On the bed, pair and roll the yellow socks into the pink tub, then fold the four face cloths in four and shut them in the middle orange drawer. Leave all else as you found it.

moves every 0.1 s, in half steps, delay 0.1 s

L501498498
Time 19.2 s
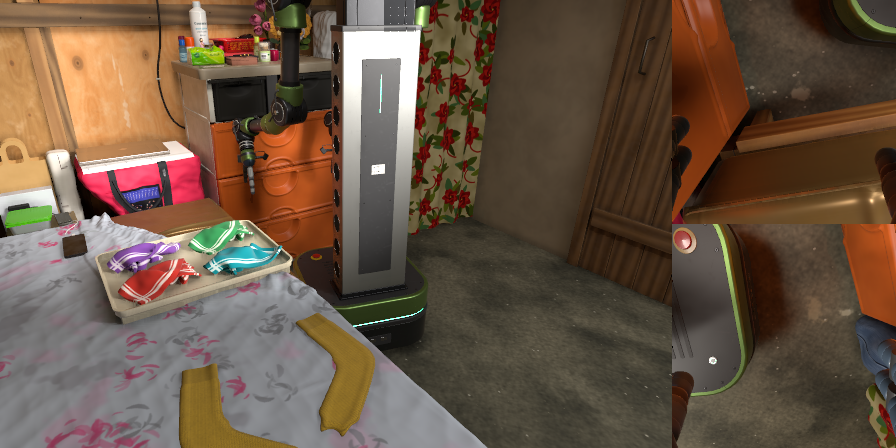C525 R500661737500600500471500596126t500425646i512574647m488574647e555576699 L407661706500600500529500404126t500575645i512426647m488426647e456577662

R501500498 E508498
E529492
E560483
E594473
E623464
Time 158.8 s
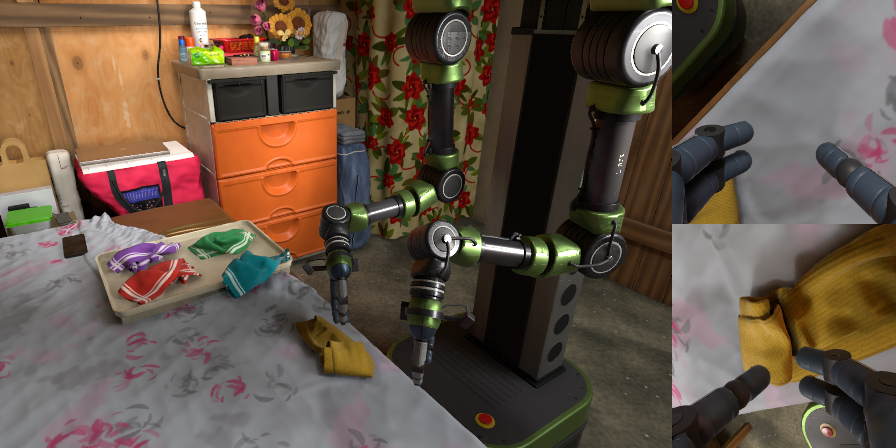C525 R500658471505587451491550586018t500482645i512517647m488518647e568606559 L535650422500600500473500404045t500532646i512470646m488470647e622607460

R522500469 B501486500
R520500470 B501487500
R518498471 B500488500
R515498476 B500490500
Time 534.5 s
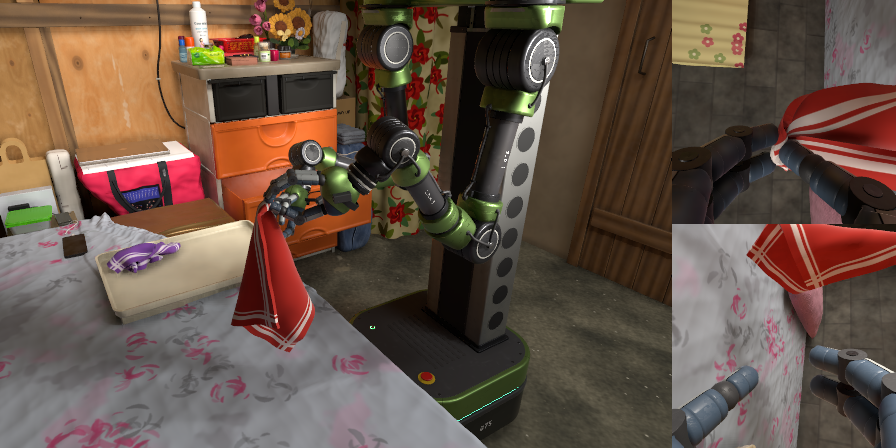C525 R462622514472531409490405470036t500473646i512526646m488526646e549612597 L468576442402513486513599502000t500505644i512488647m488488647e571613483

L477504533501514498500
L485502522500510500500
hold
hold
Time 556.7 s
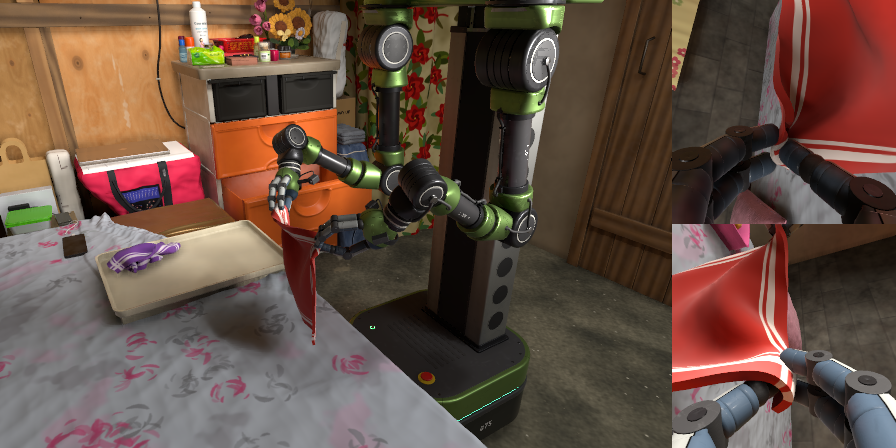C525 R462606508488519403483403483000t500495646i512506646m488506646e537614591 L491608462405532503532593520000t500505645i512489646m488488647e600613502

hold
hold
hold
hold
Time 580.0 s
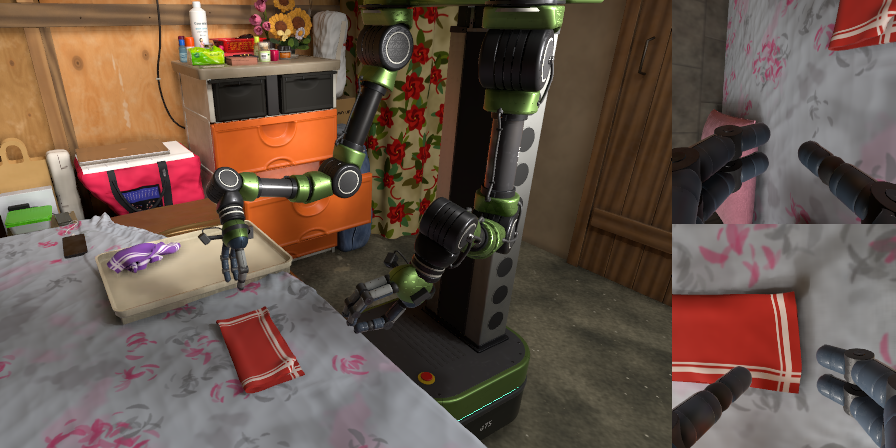C525 R435652497498599485449512585046t500468645i512531647m488531647e499607567 L507625421417552478545585528020t500519645i512482646m488482646e588614495

R510560487510506494500
R512560486511506497500
R511556488511506497500
R511552488509504496500
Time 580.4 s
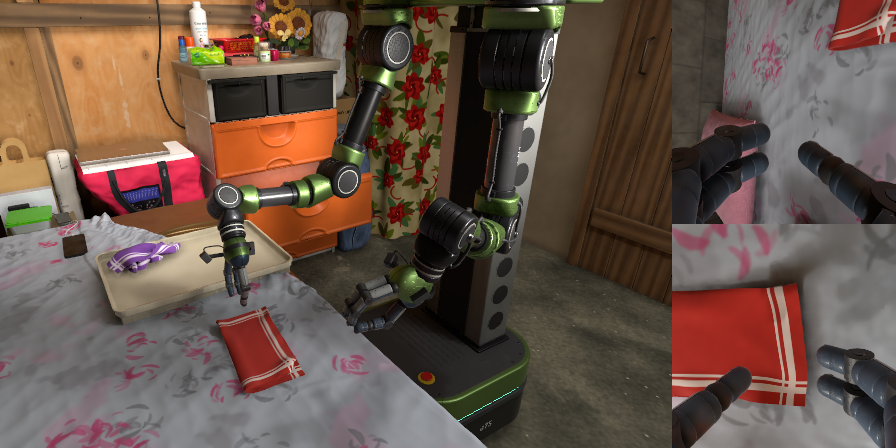C525 R437662495501600491452508587046t500468645i512531647m488531647e499606565 L507625421417552478545585528020t500519645i512482646m488482646e588614495

R508544491506504497500
R507536492505504499500
R505528496503502499500
R503524499
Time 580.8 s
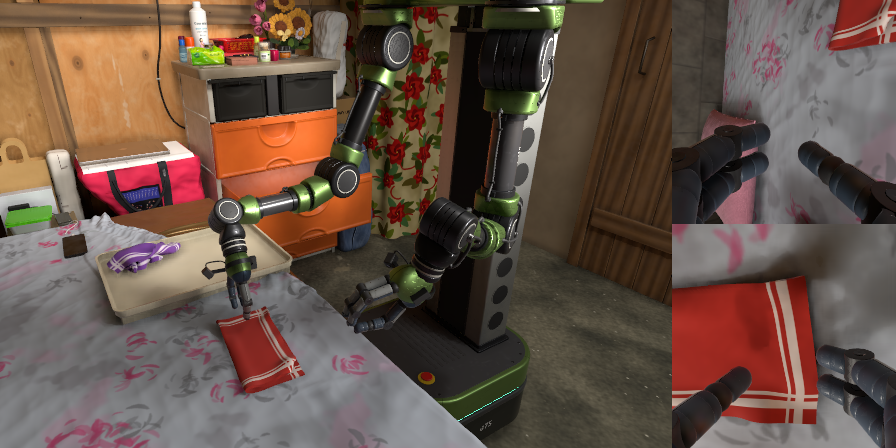C525 R438669494502600495454505589046t500468645i512531647m488531647e498605563 L507625421417552478545585528020t500519645i512482646m488482646e588614495

R502522501
R500522500
R500522500
R500520500
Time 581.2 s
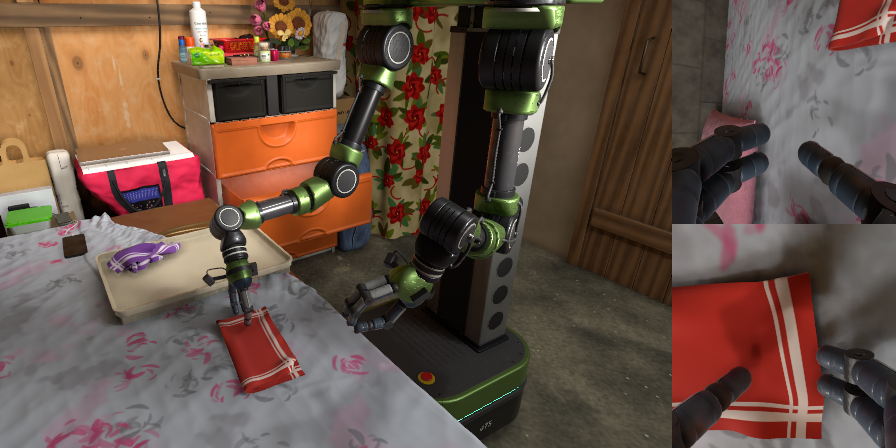C525 R438673494502600495454505589046t500468645i512531647m488531647e497605563 L507625421417552478545585528020t500519645i512482646m488482646e588614495

hold
R502506501
hold
hold
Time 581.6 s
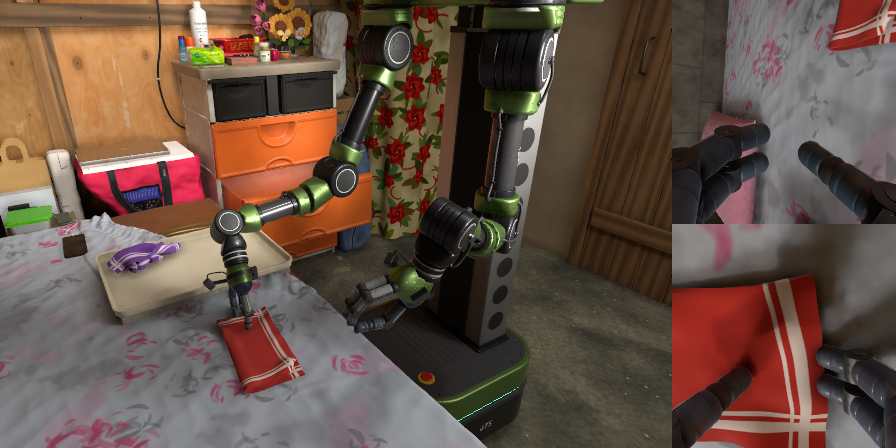C525 R438675493502600495454505589045t500468645i512531647m488531646e497604563 L507625421417551478545585528020t500519645i512482646m488482646e588614495

R501504503
hold
Rm500501500
R502506501
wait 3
Rm500501501
hold
hold
Rt500504500i500495500m500495500
R503504499498500499500
R504506498497502498500t500505500i500495500m500495500
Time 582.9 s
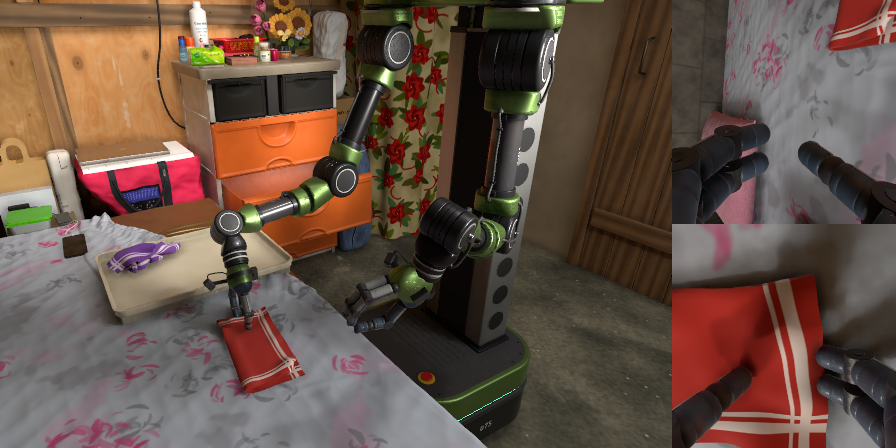C525 R438676493502600495454506589043t500469645i512529647m488529647e497604562 L507625421417551478545585528020t500519645i512482646m488482646e588614495

R504506498495502497500i500495500m500495500
R504506498495500497500t500505500i500495500m500495500
R504506498495500497500t500505500i500495500m500495500
R505504496495500497500i500495500m500495500
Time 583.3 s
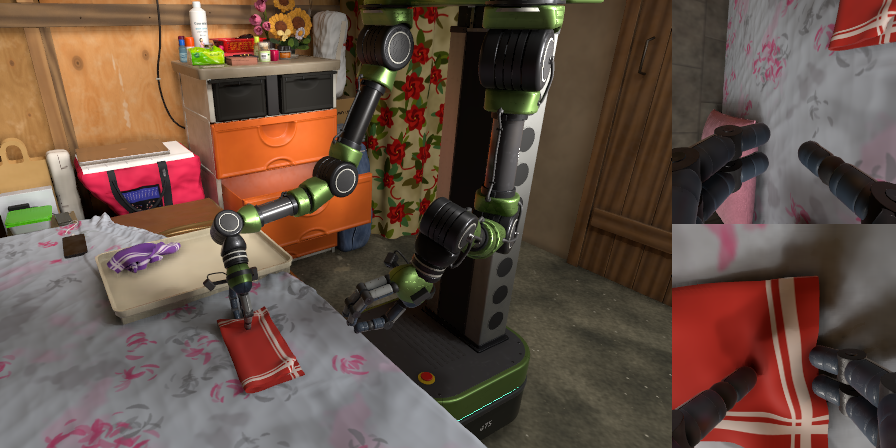C525 R439676493504600492454509589036t500473645i512525647m488526646e496604563 L507625421417551478545585528020t500519645i512482646m488482646e588614495

R505506496495500497500t500505500i500494500m500495500
R505506496495500497500t500505500m500495500
R505506496493500496500t500505500i500494500m500495500
R505506496t500505500i500494500
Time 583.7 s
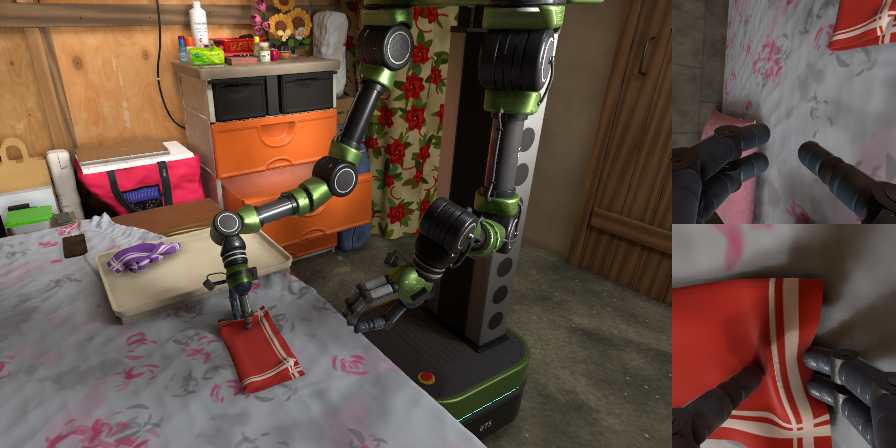C525 R439676492505599490454512588028t500477646i512521647m488523646e496604563 L507625421417551478545585528020t500519645i512482646m488482646e588614495

R505506496493500496500t500506500i500494500m500496501
R506506497495500497500t500506500i500494500m500496501
R506506497493500496500t500506500i500494500m500496501
R506506497t500506500i500494500m500495500
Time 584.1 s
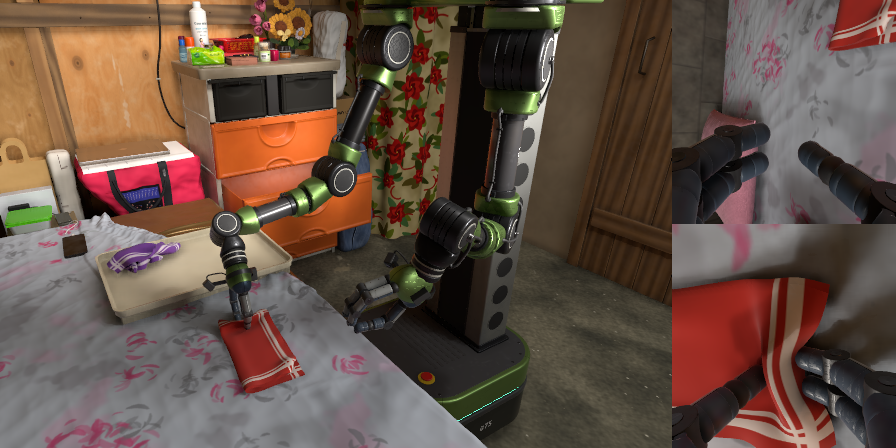C525 R439676491507599486455516588017t500482646i512515647m488518647e496604563 L507625421417551478545585528020t500519645i512482646m488482646e588614495

R506506497495500497500t500506500i500494500m500495500
R506506497495500497500t500507500i500494500m500495500
R506506497493500496500t500502499i500493499m500495500
R506508497i500497499m500494500
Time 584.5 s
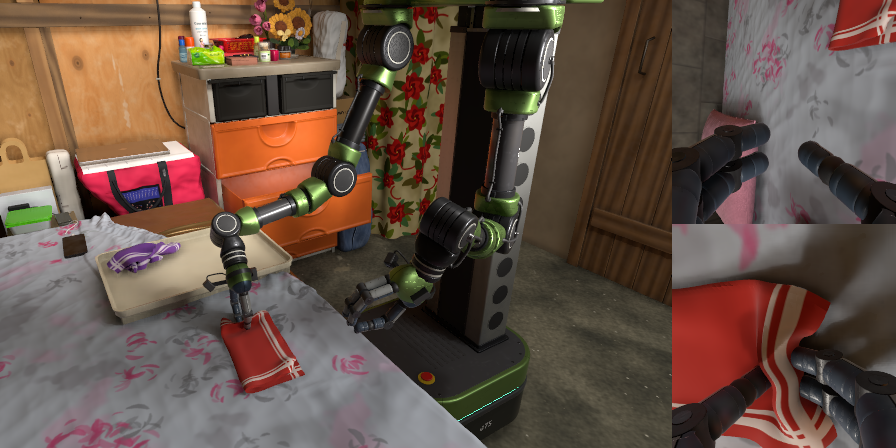C525 R440675490509598483455519587011t500485647i512512648m488515647e496604563 L507625421417551478545585528020t500519645i512482646m488482646e588614495

Rm500493500
R505506499t500501499m500493499
Rm500493499
Rm500493499
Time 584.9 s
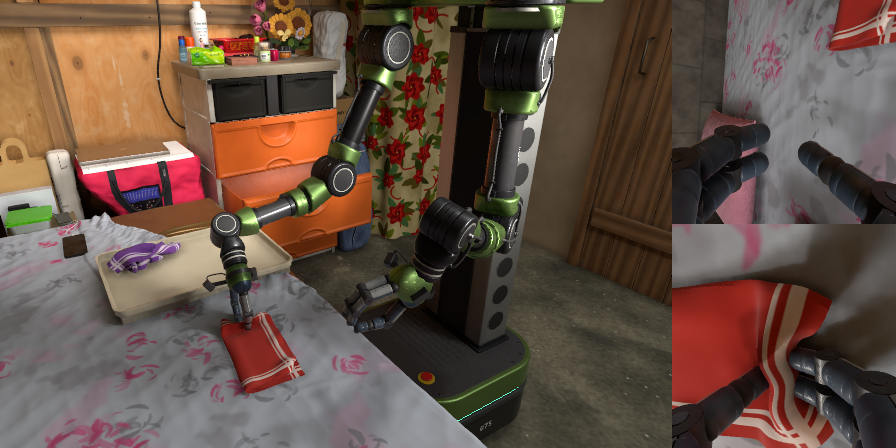C525 R440676490509598482455520587011t500483646i512512647m488511647e495604563 L507625421417551478545585528020t500519645i512482646m488482646e588614495

R504506500m500498499
Rt500512495i500491496m500491496
Rt500522489i500483492m500483491
Rt500529484i500477488m500477488
Rt500526486
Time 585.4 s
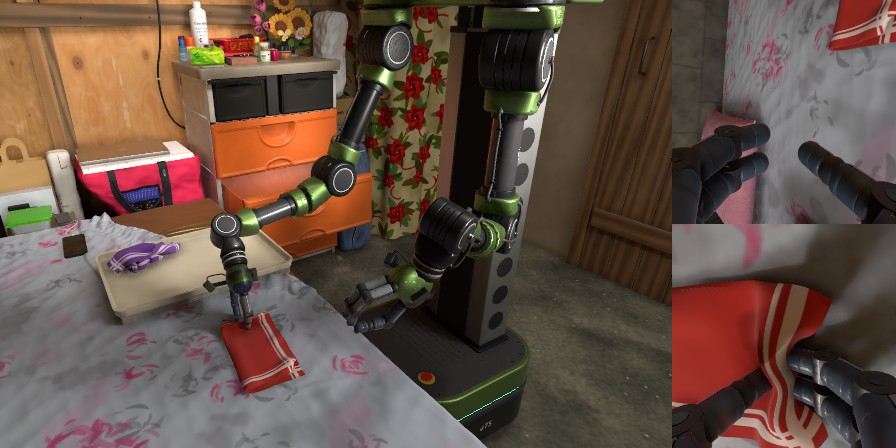C525 R440676490510598482455520587004t500487644i512509645m488510646e495604563 L507625421417551478545585528020t500519645i512482646m488482646e588614495

Ri500479490
Ri500480490
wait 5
R503494499
R506488497497500501500
R509476492
R511468488495500501500
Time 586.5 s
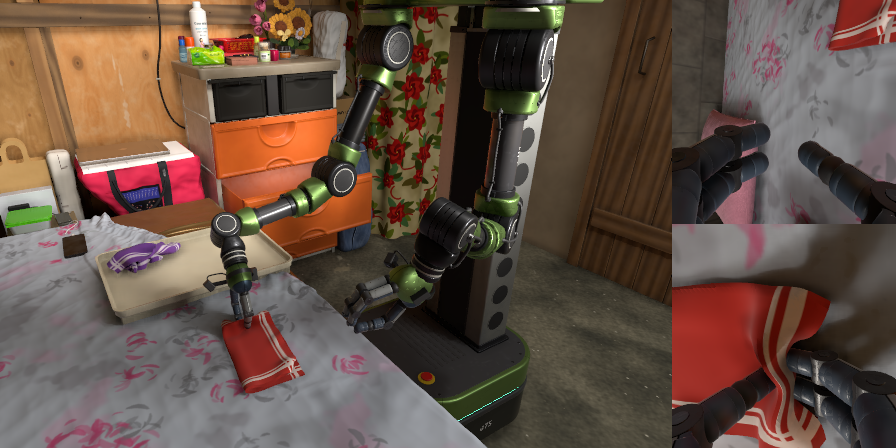C525 R441675489509598481455521587004t500488643i512508646m488510646e496605564 L507625421417552478545585528020t500519645i512482646m488482646e588614495

R512458484494500503500
R513456482494500503500
R515454478495500504500
R514454476498500503500
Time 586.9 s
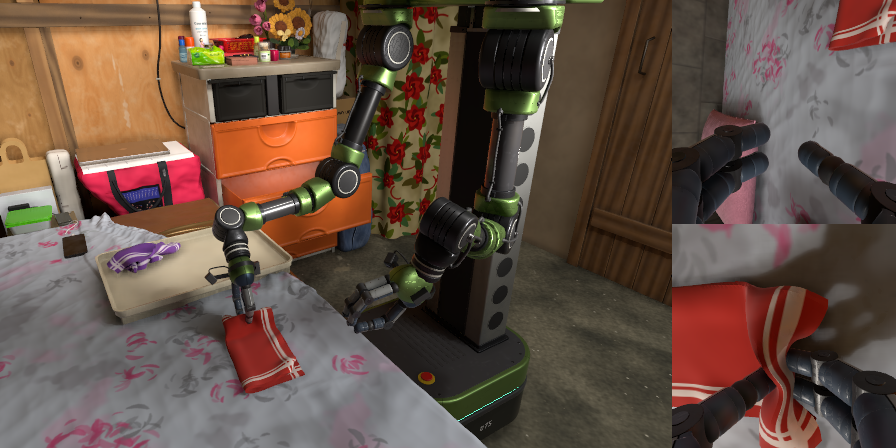C525 R442668486508597478455523586004t500488644i512508645m488510646e499606564 L507625421417551478545585528020t500519645i512482646m488482646e588614495

R516454472501500505500
R517456470503500506500
R519460467505500507500
R519466463507500508500
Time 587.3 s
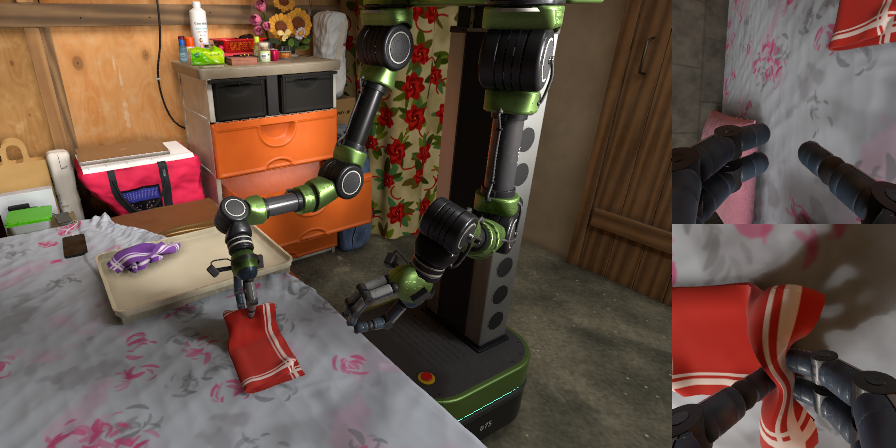C525 R445661481504598480454520587004t500488643i512508645m488510646e501606563 L507625421417551478545585528020t500519645i512482646m488482646e588614495

R521472459510500510500
R523476456512502511500
R524482454514502512500
R523484456514502512500
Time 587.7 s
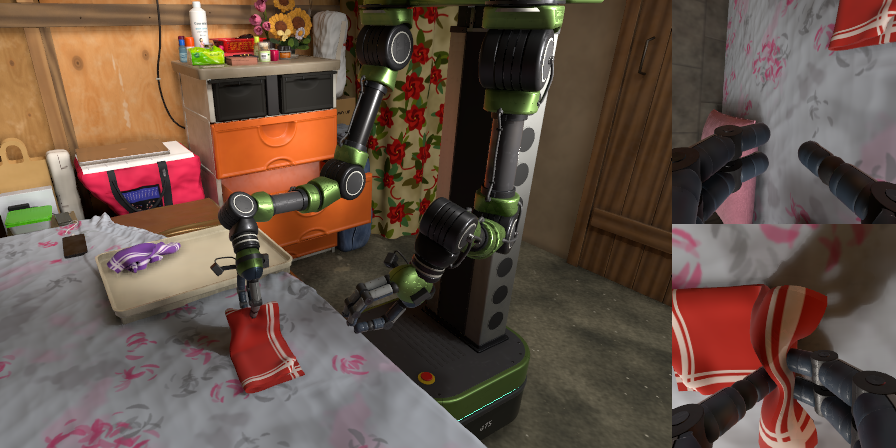C525 R448657475498599486454512588004t500488643i512508646m488510646e502605559 L507625421417552478545585528020t500519645i512482646m488482646e588614495

R518490469
R512494484
R505496496501500503500
hold
